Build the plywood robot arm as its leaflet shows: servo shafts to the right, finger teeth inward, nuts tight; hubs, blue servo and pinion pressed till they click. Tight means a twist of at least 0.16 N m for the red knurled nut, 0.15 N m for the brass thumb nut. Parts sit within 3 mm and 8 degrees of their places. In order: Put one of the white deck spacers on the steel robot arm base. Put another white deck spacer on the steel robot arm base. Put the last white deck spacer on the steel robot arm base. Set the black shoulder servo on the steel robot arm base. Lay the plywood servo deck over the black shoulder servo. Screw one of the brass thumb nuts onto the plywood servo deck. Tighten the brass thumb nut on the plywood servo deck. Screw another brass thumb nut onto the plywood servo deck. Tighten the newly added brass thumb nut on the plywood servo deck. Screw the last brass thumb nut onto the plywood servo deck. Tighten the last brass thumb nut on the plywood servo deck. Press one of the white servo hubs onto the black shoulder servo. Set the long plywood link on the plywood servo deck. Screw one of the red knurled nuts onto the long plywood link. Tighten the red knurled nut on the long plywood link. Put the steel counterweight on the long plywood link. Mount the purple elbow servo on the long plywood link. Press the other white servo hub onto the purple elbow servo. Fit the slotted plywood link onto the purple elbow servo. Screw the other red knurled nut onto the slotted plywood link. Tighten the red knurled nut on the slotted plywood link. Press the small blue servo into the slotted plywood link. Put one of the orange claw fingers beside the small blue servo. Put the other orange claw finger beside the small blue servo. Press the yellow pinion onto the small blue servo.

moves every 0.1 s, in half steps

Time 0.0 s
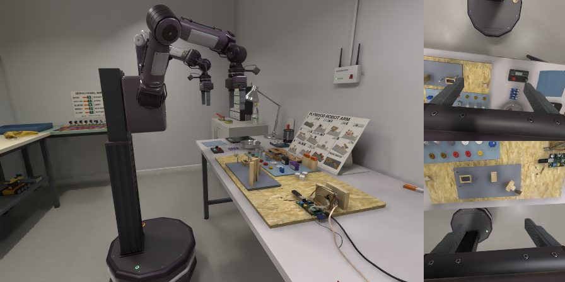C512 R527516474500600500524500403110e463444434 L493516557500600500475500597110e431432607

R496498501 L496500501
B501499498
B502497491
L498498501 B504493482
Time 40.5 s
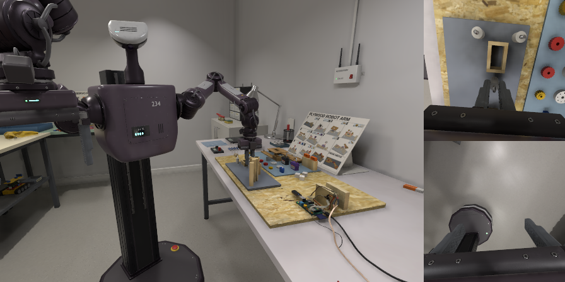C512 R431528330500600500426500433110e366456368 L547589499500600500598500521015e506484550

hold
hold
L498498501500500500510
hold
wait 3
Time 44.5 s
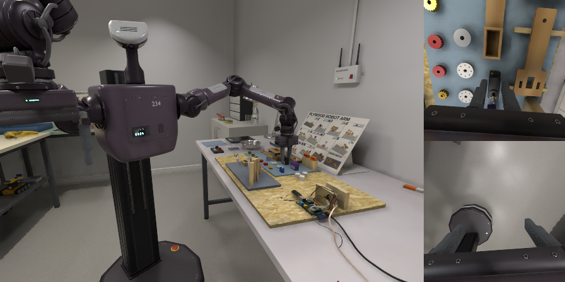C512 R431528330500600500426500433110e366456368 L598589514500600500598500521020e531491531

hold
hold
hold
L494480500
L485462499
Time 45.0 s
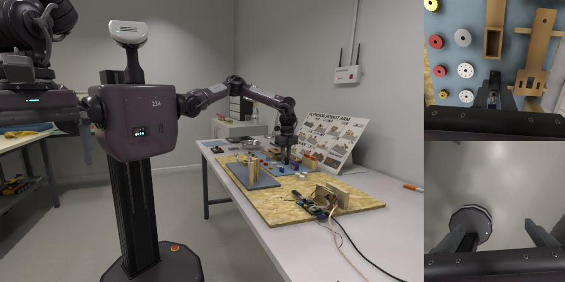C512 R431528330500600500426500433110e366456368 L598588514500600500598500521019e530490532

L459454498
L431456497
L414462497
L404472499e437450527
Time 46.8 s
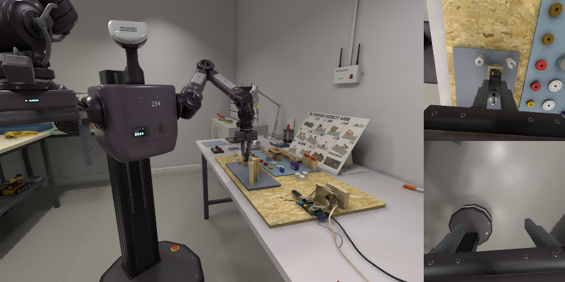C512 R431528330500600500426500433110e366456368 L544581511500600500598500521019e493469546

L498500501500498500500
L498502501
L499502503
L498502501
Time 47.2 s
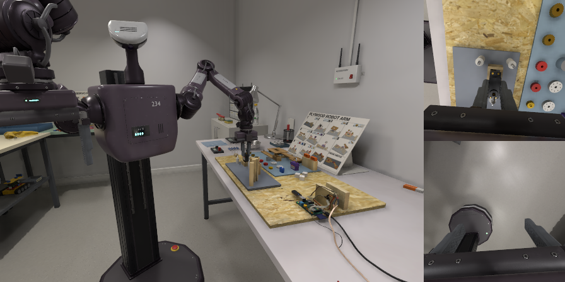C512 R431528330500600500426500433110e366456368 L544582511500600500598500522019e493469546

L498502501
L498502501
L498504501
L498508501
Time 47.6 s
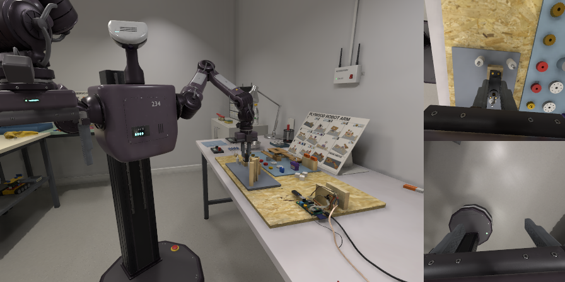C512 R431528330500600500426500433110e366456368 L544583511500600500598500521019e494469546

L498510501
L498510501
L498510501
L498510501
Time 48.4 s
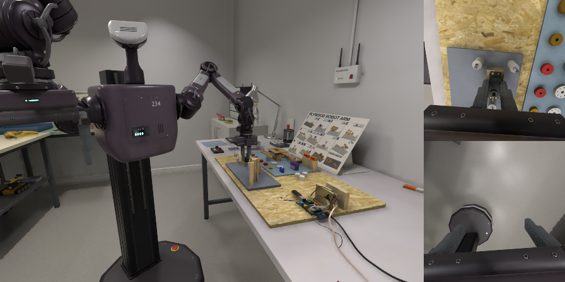C512 R431528330500600500426500433110e366456368 L544588511500600500598500521019e497471547

L498508501
L498498501
hold
hold
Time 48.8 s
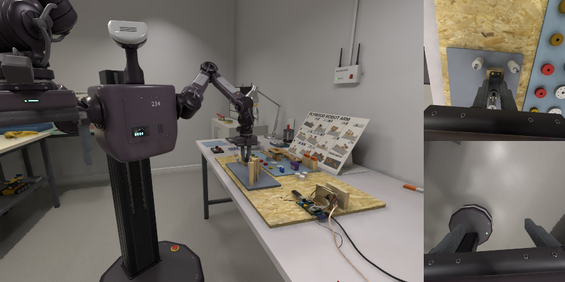C512 R431528330500600500426500433110e366456368 L544588511500600500598500521019e497472546

hold
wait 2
L498498501500500500510
hold
hold
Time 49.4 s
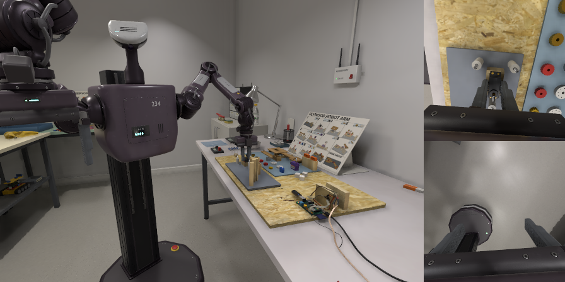C512 R431528330500600500426500433110e366456368 L544588511500600500598500521028e497472546

hold
L498492501
L498474501
L502454506499500498540
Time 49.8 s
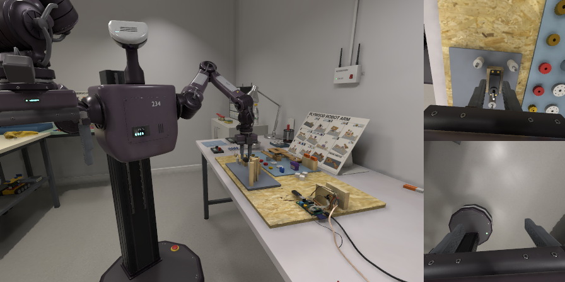C512 R431528330500600500426500433110e366456368 L544584511500600500598500521036e496471546

L520442520499500498540
L541444538500500500540e487500505
L562464554500500500540e509516507
L575484566500500500529e530514500
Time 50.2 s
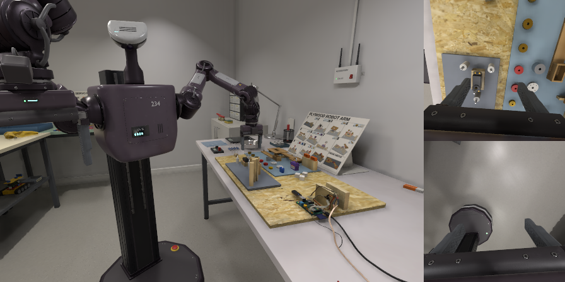C512 R431528330500600500426500433110e366456368 L555574521500600500598500522093e492470547

L577494572
L577496572
L576498570
L576500570
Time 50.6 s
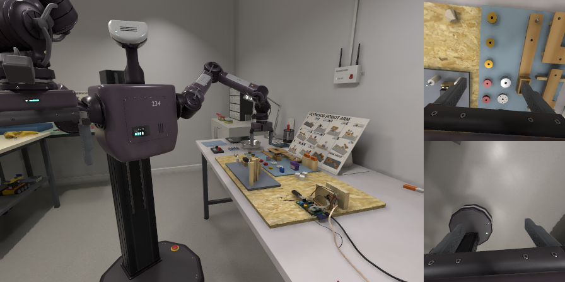C512 R431528330500600500426500433110e366456368 L572574537500600500598500521101e502472545

L578504570e563518473
L578506570e568524469
L578508570e571536468
L573510567
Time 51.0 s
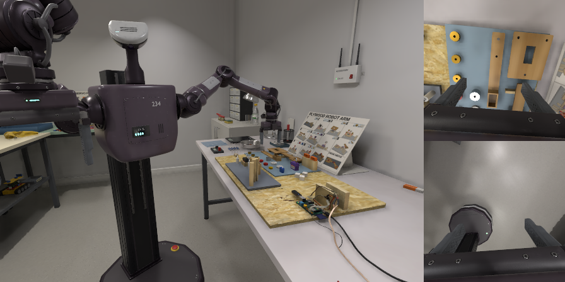C512 R431528330500600500426500433110e366456368 L590576552500600500598500521101e517478539

L561510557
L550510546
L544510539
L539508537
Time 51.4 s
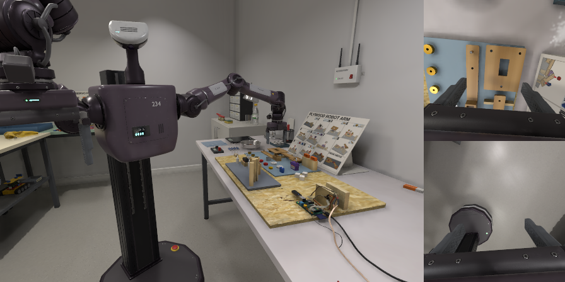C512 R431528330500600500426500433110e366456368 L601579562500600500598500521101e529488532

L531506531
L515502518
hold
hold
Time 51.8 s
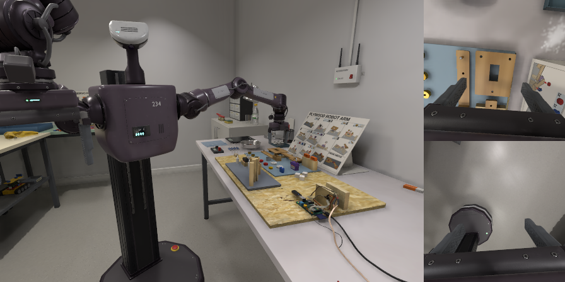C512 R431528330500600500426500433110e366456368 L604579566500600500598500522101e534494528

L497498499
hold
hold
L496516499
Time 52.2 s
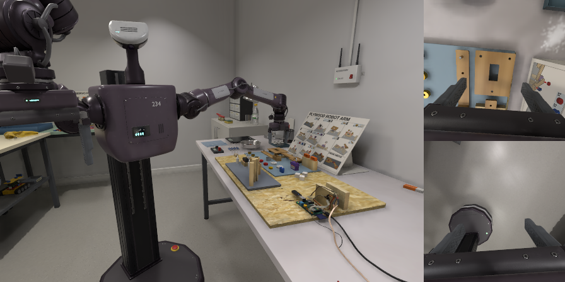C512 R431528330500600500426500433110e366456368 L605580566501600500598499521101e534494528

L496534499
L496546499
L496546499
L496538501500500500500
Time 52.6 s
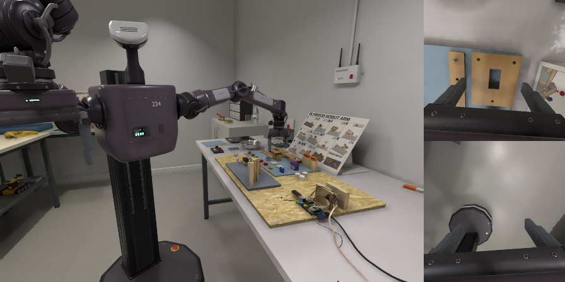C512 R431528330500600500426500433110e366456368 L604590565500600500598500521101e535498529

L498526501
L496512499
L496502499
hold
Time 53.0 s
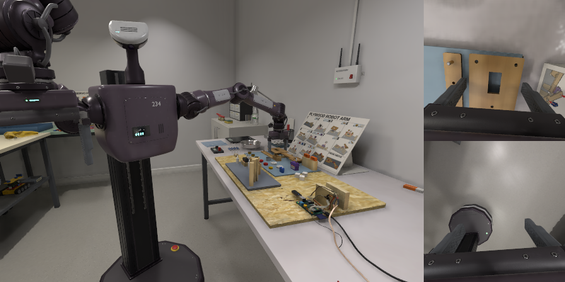C512 R431528330500600500426500433110e366456368 L604593566500600500598500521101e535501529

L496496501500500500460
L496496499500500500460
L497498499500500500460
L497498499500500500460
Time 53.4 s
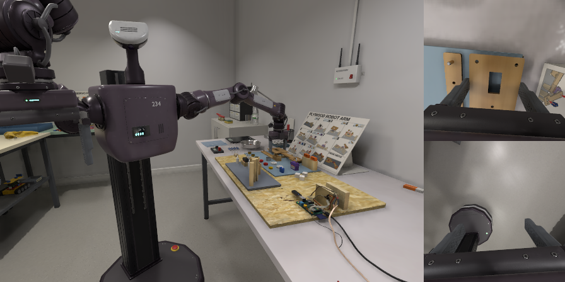C512 R431528330500600500426500433110e366456368 L604593566500600500598500521087e535501529

L496498501500500500490
L496498501500500500490
L496498499500500500490
hold
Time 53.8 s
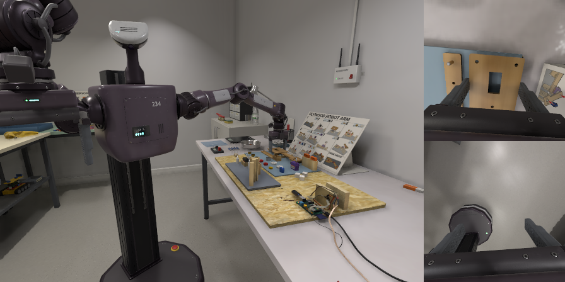C512 R431528330500600500426500433110e366456368 L604593566500600500598500521087e535501529

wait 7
L495498498
hold
hold
hold
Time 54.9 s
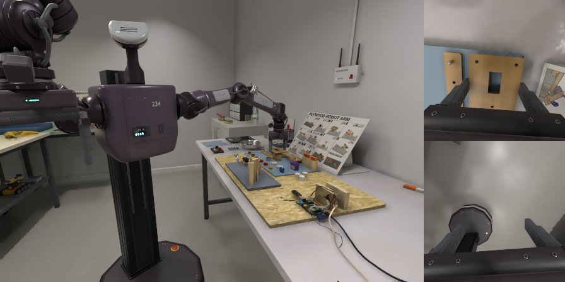C512 R431528330500600500426500433110e366456368 L604593565500600500598500521087e535501529

L492478496
L486460490
L478460480
L468472476
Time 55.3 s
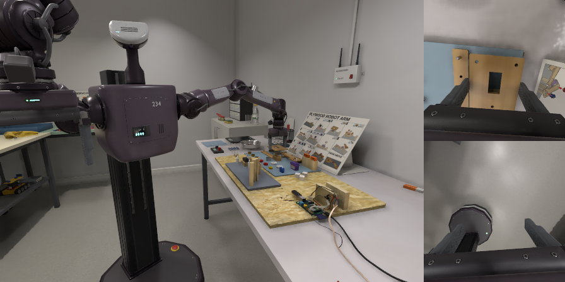C512 R431528330500600500426500433110e366456368 L602587563500600500598500521087e533496531

L465478472
L464480471
L453478459
L435474445e439440531
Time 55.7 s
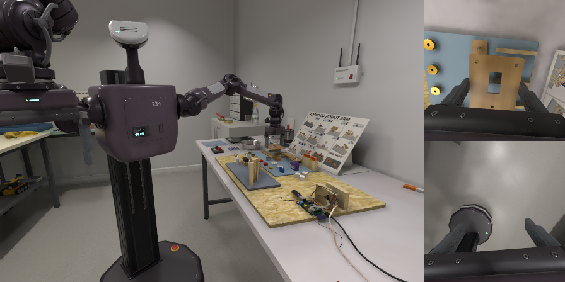C512 R431528330500600500426500433110e366456368 L594583556500600500598500521087e524487538

L423472434
L419474429
L418478427
L420482427
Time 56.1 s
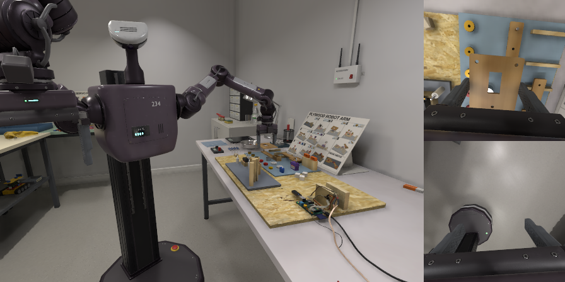C512 R431528330500600500426500433110e366456368 L578578541500600501598500522087e509476543

L420484427
L421486429
L420490427
L420492427
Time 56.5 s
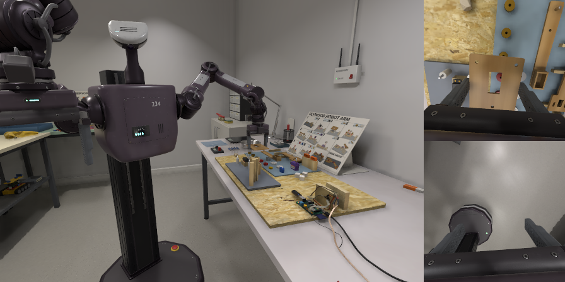C512 R431528330500600500426500433110e366456368 L561575525500600501598500522087e497471546

L422502430
L425514434
L443526448
L468536471
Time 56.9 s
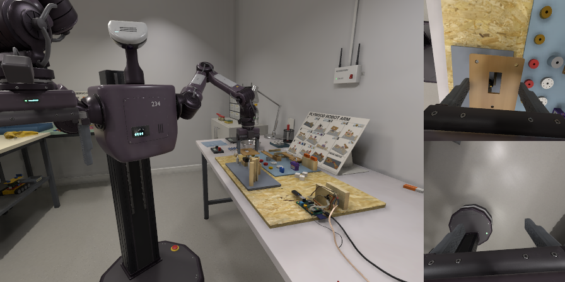C512 R431528330500600500426500433110e366456368 L546578510500600501598500522087e493472548

L487530488
L495514498
hold
L498498501499500498500
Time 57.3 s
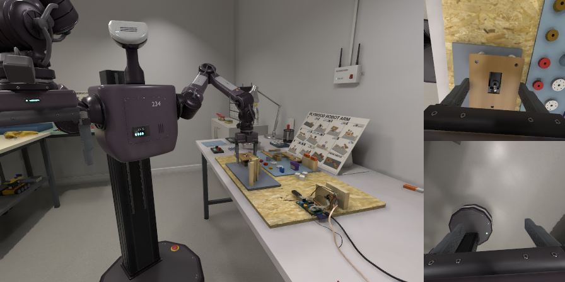C512 R431528330500600500426500433110e366456368 L544583509499600500598501521087e495473548

hold
L498498501
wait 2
L501498502
hold
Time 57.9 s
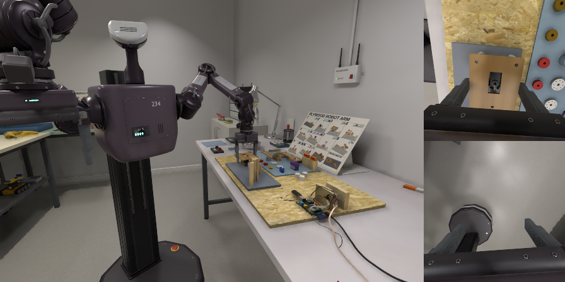C512 R431528330500600500426500433110e366456368 L544583509500600500598500521087e495473548

hold
hold
L499500503
L499502503
L499502503
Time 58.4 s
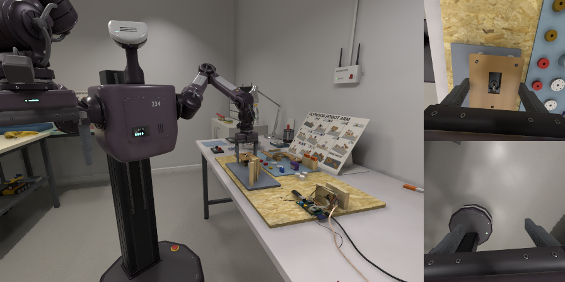C512 R431528330500600500426500433110e366456368 L545583509500600500598500521087e495473548

L499502503
L496504501
L496504501
L498504501
